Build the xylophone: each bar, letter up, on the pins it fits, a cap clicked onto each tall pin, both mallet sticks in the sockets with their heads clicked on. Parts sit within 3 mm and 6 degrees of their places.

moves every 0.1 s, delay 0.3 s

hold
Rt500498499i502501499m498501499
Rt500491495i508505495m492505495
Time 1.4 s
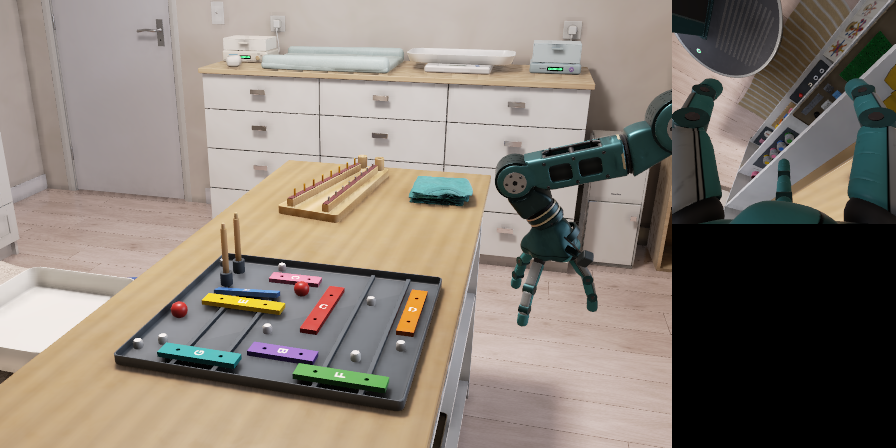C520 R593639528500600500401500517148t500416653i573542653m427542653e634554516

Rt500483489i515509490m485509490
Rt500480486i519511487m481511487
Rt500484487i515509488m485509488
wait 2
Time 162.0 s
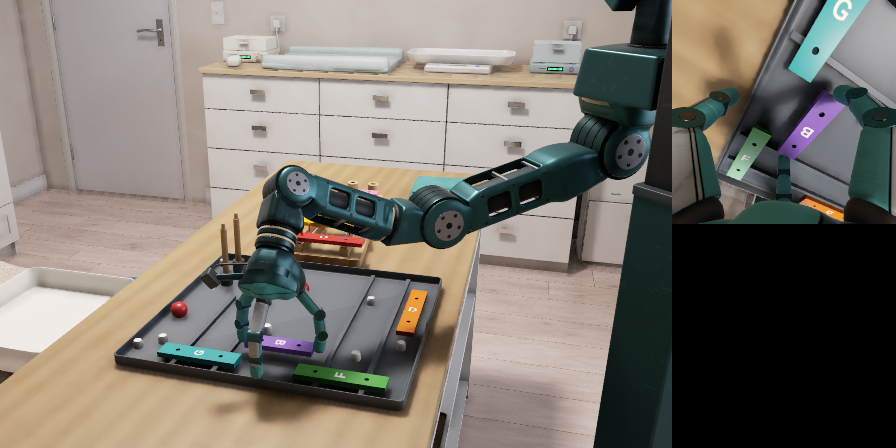C520 R475633478497600491526510596121t500435653i561535653m438536653e542595520

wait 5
R501493506500497500500
R503486514500494500500
R504476523500491500500
R506469530500487499500
R507462537500482499500
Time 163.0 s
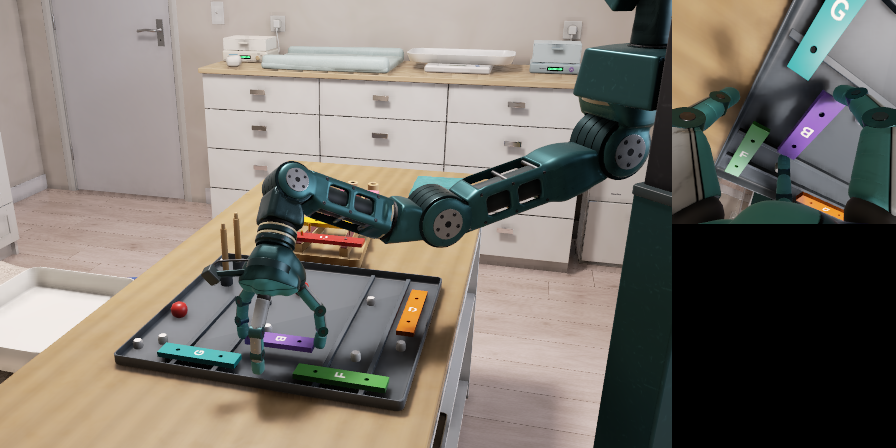C520 R475631480497600491523509597121t500435653i561535653m438536653e541595520

R506459540500479501500
R495460538500479507500
R482462533500479513500
R473465531501480518500
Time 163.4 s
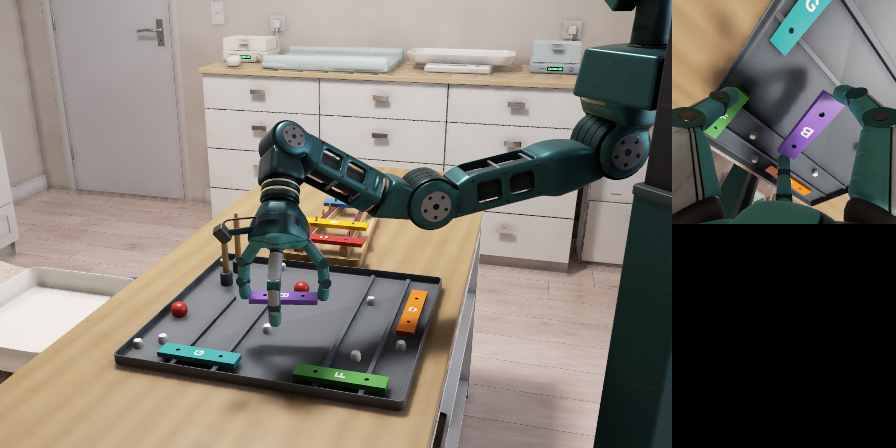C520 R478617494499600491501509600121t500435653i561535653m438536653e538590527

R468468531503481521500
R466471533505482524500
R466474534507483526500
R467478538510484525500
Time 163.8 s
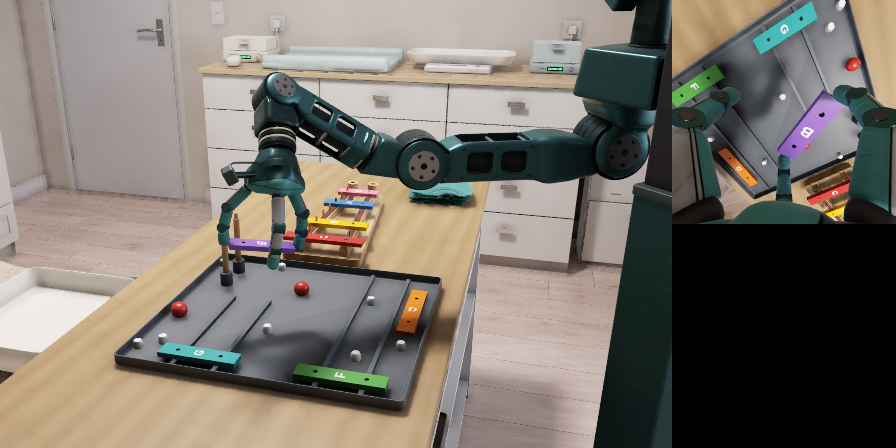C520 R469601508481598489469505595121t500435653i561535653m438536653e535575536

R469480542513484524500
R473484546516485522500
R477489550518485520500
R482493553521486516500
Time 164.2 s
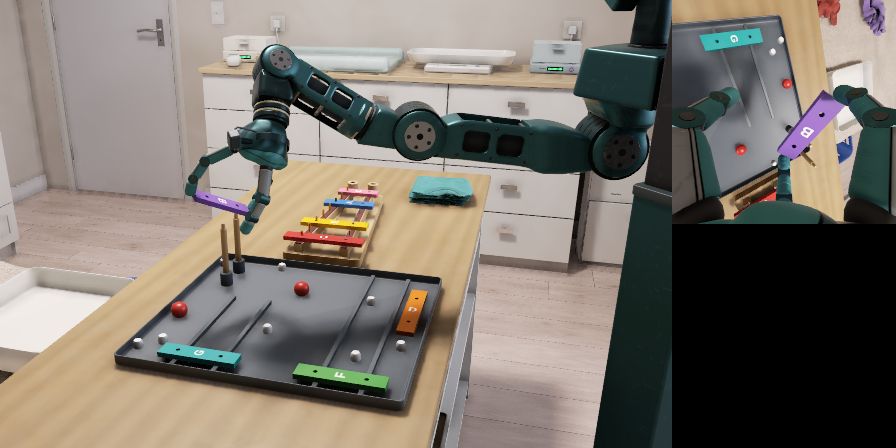C520 R454590524450586492449478583121t500435653i561535653m438536653e535564543

R486496554523487513500
R491497555524487509500
R495498557525488506500
R500498558525488503500
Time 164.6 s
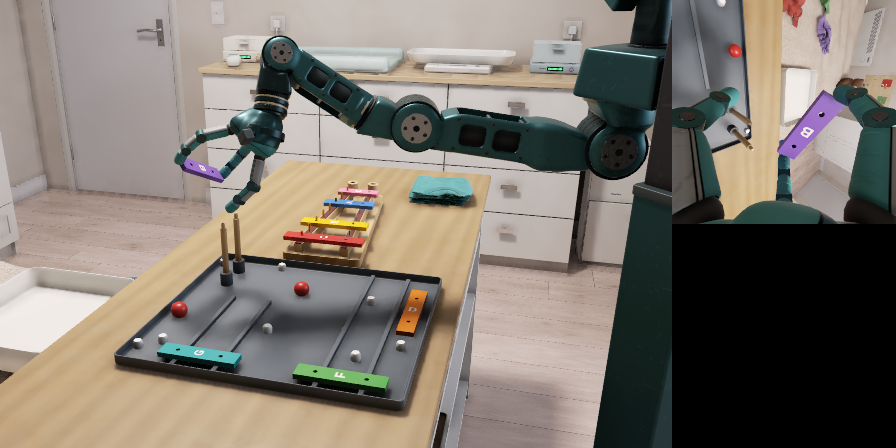C520 R444586547429571501444443560121t500435653i561535653m438536653e535563551

R504499557525488500500
R508499557526489497500
R512500555525489494500
R517501554524489491500
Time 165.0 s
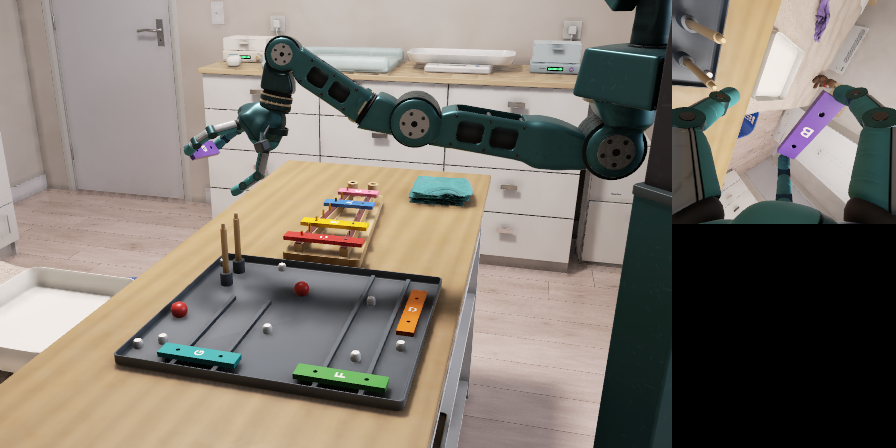C520 R443585572423563511440423524121t500435653i561535653m438536653e536562559

R521501554523489489500
R525502552521489486500
R529502549519488483500
R533502546517487481500
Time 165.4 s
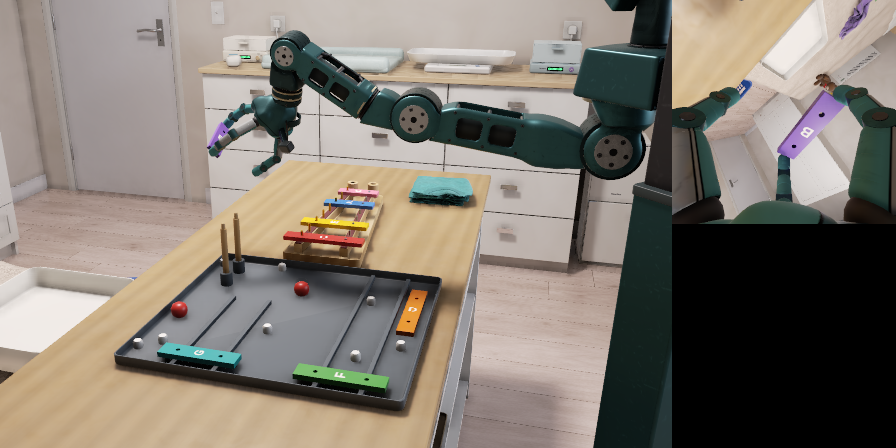C520 R449585596427565521432428485121t500435653i561535653m438536653e537562566

R536503543515487479500
R539505540511487477500
R542506537508486475500
R545508532504485474500
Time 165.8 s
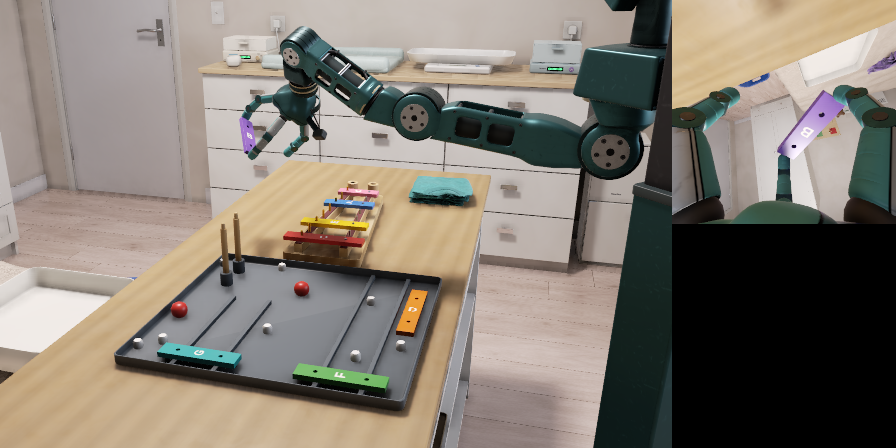C520 R463586618441576527423456454121t500435653i561535653m438536653e539563573

R547511528501485473500
R547514525499484474500
R547518522496483475500
R547523519493483476500
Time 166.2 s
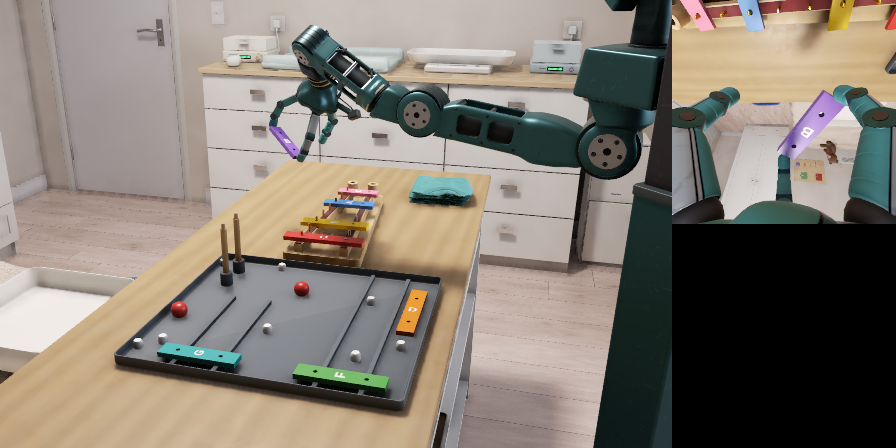C520 R482590633466591525425490435121t500435653i561535653m438536653e542563581

R545527519492482478500
R533534525495481485500
R520538532497480493500
R511537532499482498500
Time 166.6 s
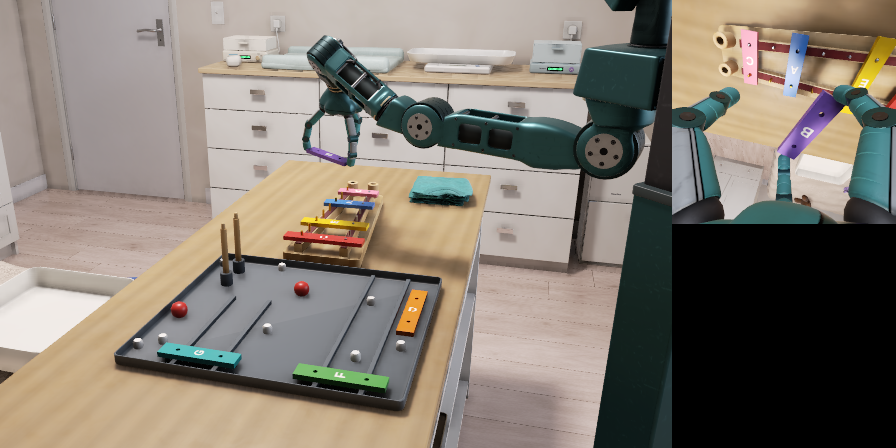C520 R504598642496599513444509418121t500435653i561535653m438536653e546571588

R507533528500486500500
R503524518501492500500
R502515510
R500507504500499501500
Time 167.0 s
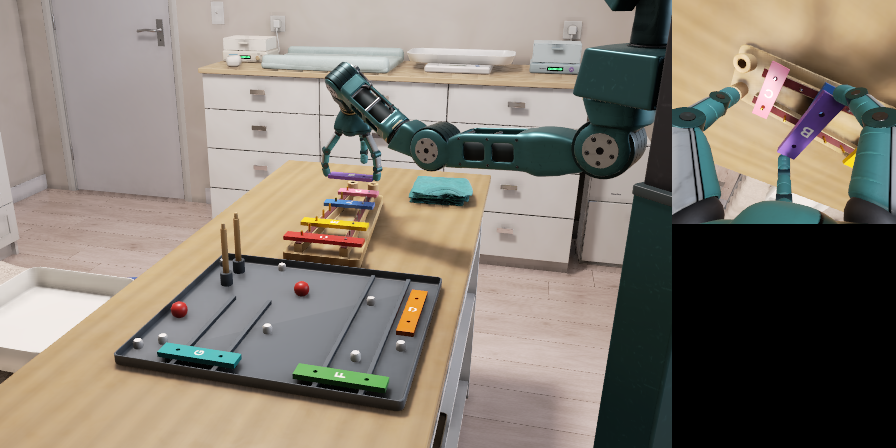C520 R512614655504600509469510405121t500435653i561535653m438536653e552585596

R500504502
hold
hold
hold
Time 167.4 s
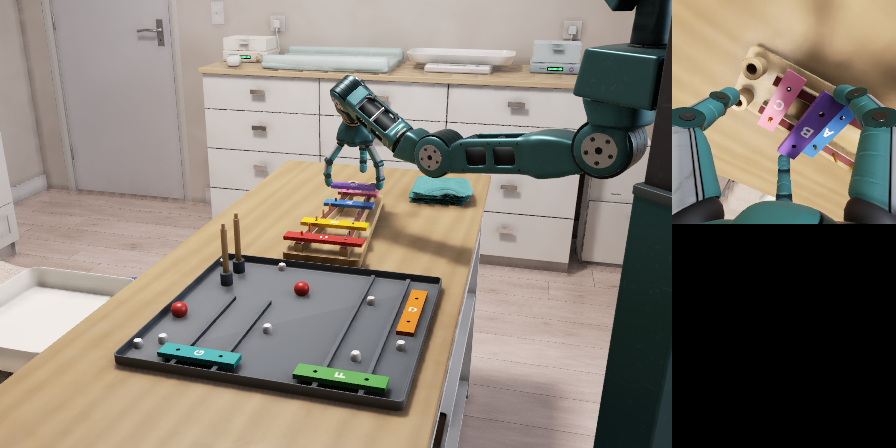C520 R513620659503600509474510404121t500435653i561535653m438536653e554589598

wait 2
R501503500499500500500
R501506500498500501500
R501509501498500501500
R500509501
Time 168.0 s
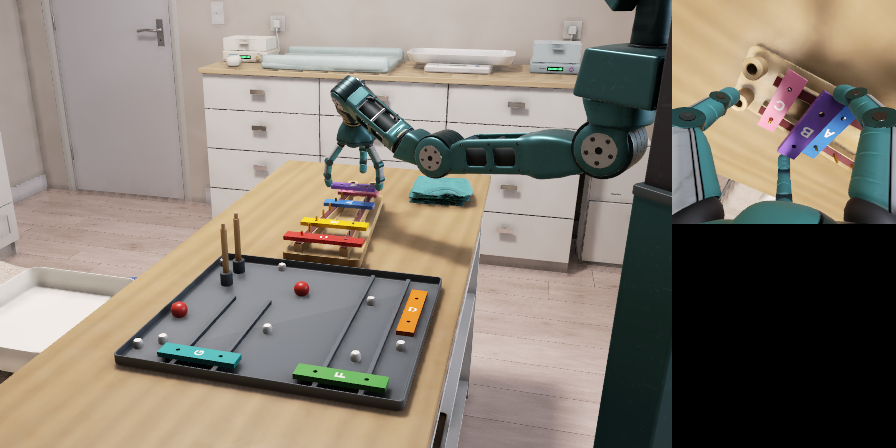C520 R513621659503600509474510404121t500435653i561535653m438536653e555589598

R500510500
R500509499
R500508500
R500506500
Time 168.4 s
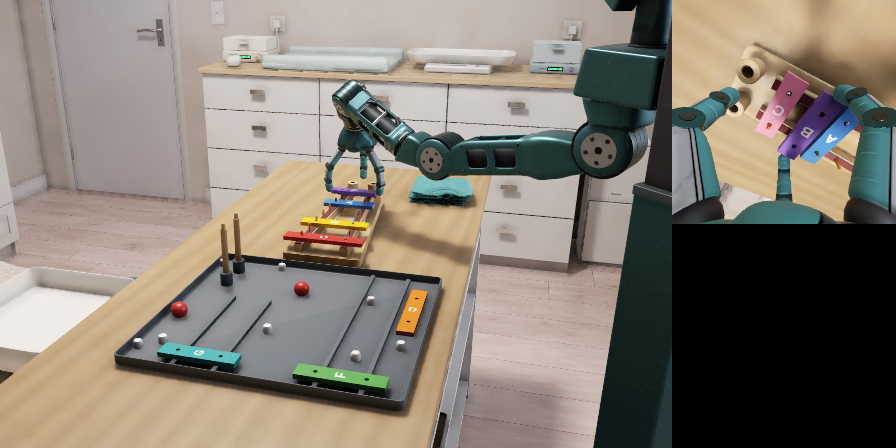C520 R513624659502600507474507404121t500435653i561535653m438536653e555590598

R500504500
hold
hold
hold
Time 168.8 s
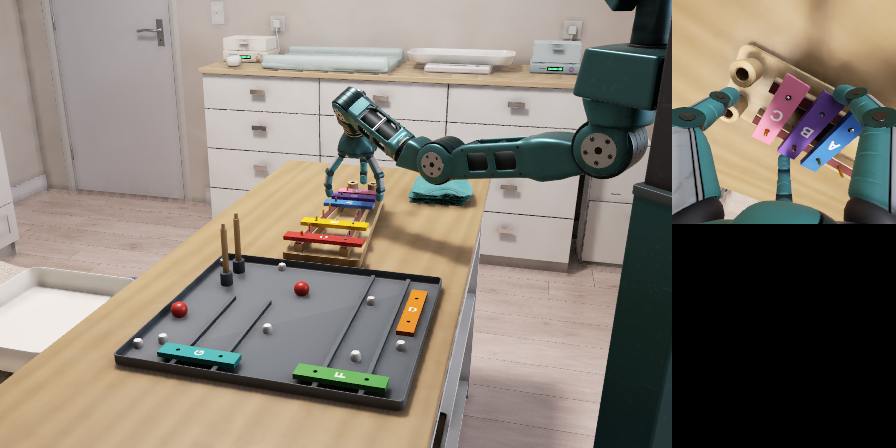C520 R513628659502600507474507404121t500435653i561535653m438536653e556593598

hold
Rt500499500i496498501
Rt500496500i499500501m501499501
Rt500491499i503502500m498501500
Rt500490499i504502500m496502500
Ri504502499m496502499
hold
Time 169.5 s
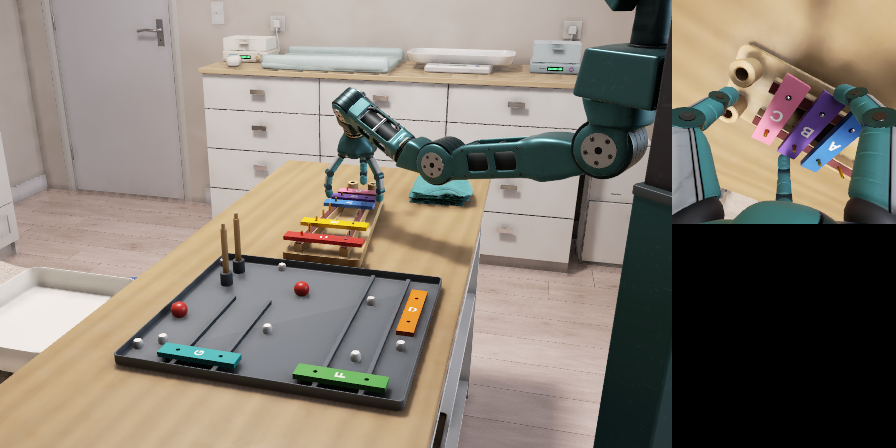C520 R513628659502600507474507404124t500432653i562536653m438536653e556593598

Ri501501500m499501500
hold
hold
hold
hold
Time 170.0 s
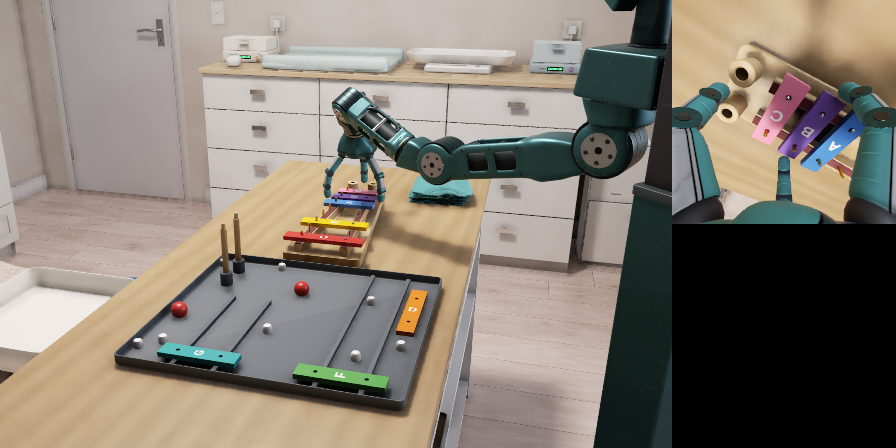C520 R513628659502600507474507404136t500424652i566538652m434538652e556593598

hold
R500490500t500496500i504502500m496502500
R500479500t500490499i509505499m491505499
R500467500t500489498i509505498m491505498
R500462499
R500467500
R500478500
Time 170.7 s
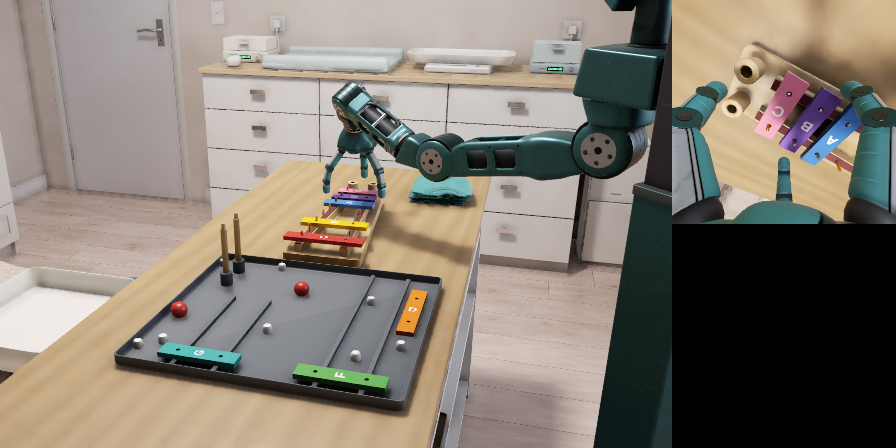C520 R513623659502600507474508404145t500419652i570541652m430541652e555590598

R500489500
hold
hold
B500500499
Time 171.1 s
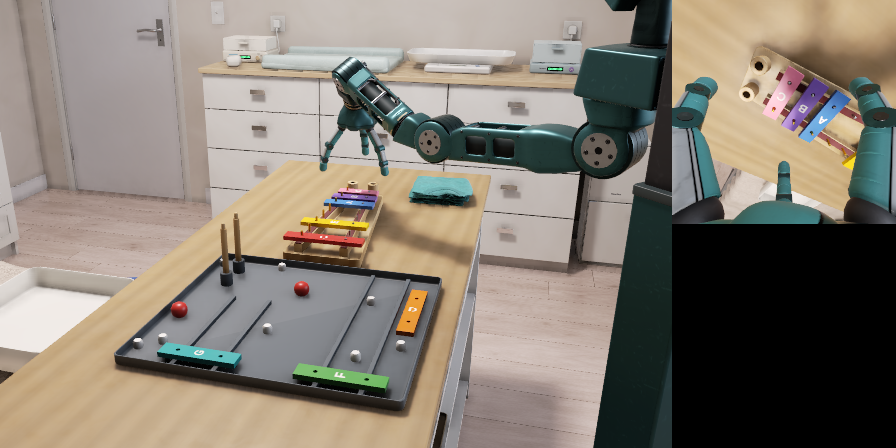C520 R513610659502600507474507404148t500412650i576544651m424544651e554581599

B499500493
B497500483
B494500472
B492500463
R502499500 B490500455
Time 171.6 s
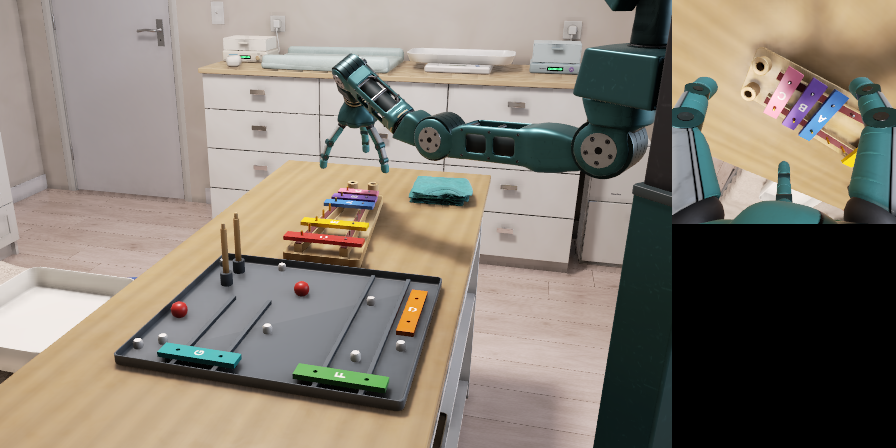C520 R514609660502600507474507404148t500412650i576544651m424544651e555580600

B488500446
R501500501 B486501438
B486501433
B485501429
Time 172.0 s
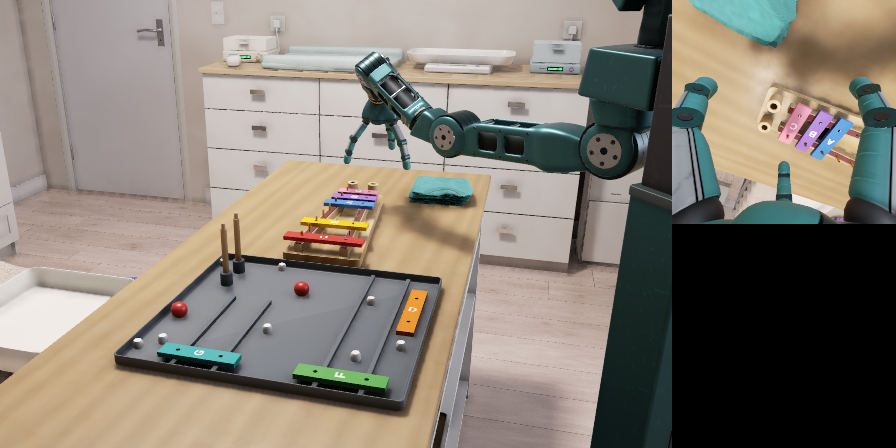C520 R532609669503600507463507408148t500412650i576544651m424544651e565580605

B485501426
B484501424
B485501425
B486501428
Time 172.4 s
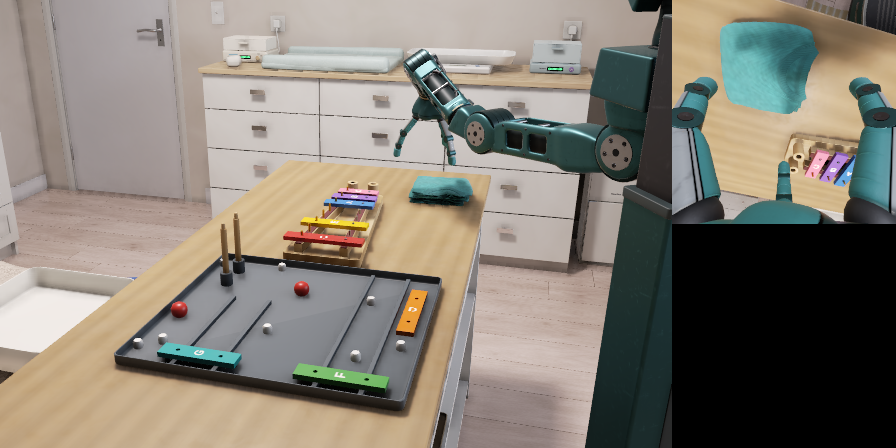C520 R566609681504600506444507417148t500412650i576544651m424544651e585580611

B487501432
B488501438
B489501445
B491501455
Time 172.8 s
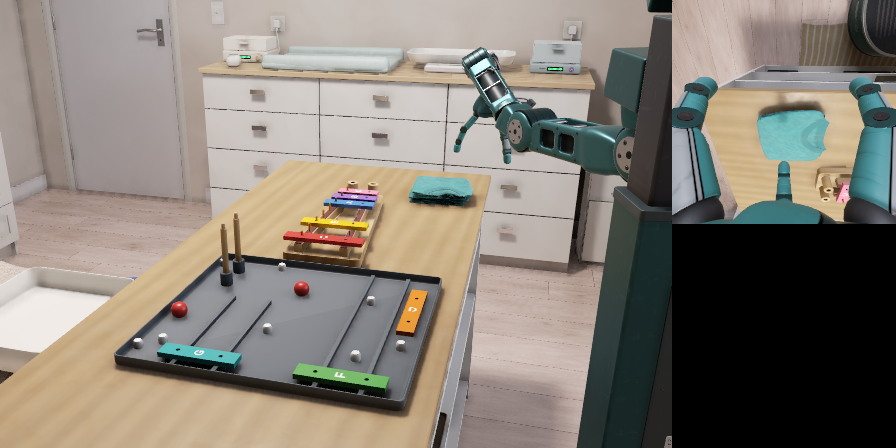C520 R606609684505600505427507432148t500412650i576544651m424544651e608580612

R499500500 B494501464
B496501475
B498501485
R498500500 B497501494
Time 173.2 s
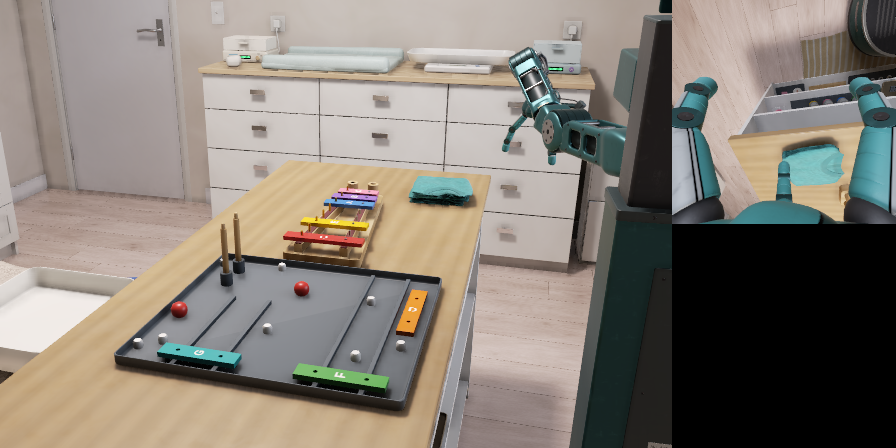C520 R634609682506600504416507446148t500412650i576544651m424544651e625580610

R498500500 B492501497
B482501499
R500498498500500500500 B471500503
R500497497 B462500509
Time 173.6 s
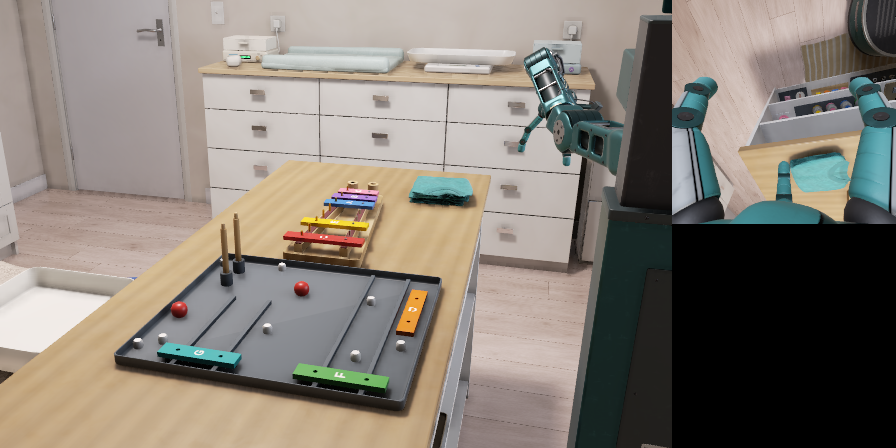C520 R642609680506600504414507449148t500412650i576544651m424544651e629580609

B454499510
B446499509
B440499509
B436499507
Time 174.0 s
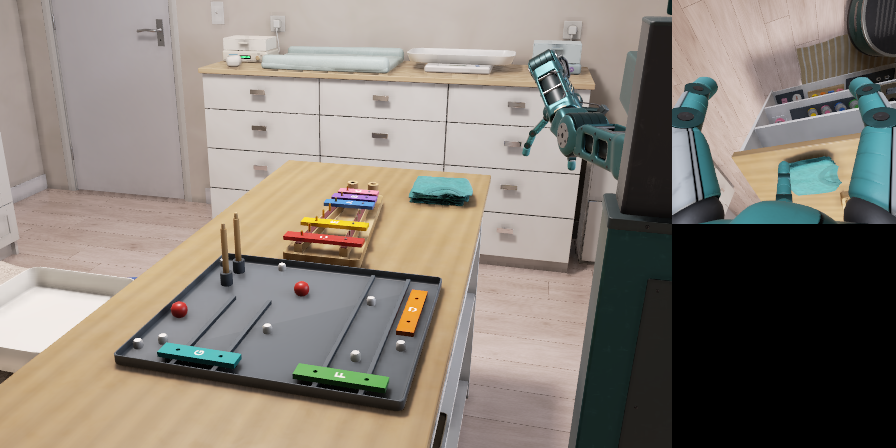C520 R641609669506600503413507451148t500412650i576544651m424544651e627580598

B433498507
B432498506
B432498504
B433498502
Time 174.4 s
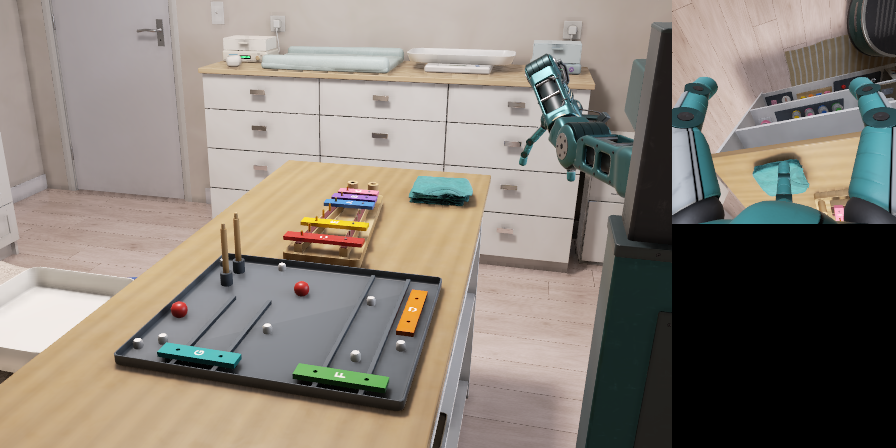C520 R633609645506600503413507450148t500412650i576544651m424544651e620580574

B436498501
B440498499
B446498498
B453499497
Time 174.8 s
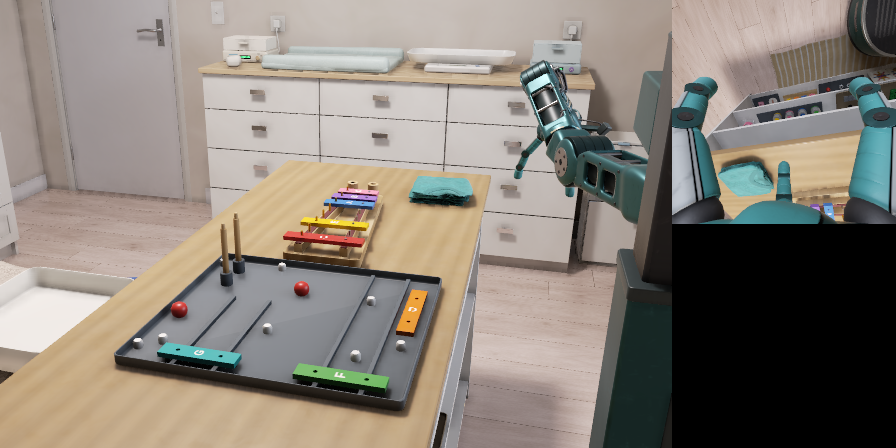C520 R623609616506600503414507449148t500412650i576544651m424544651e610580545

B461499497
B471499497
B480499498
B490499498
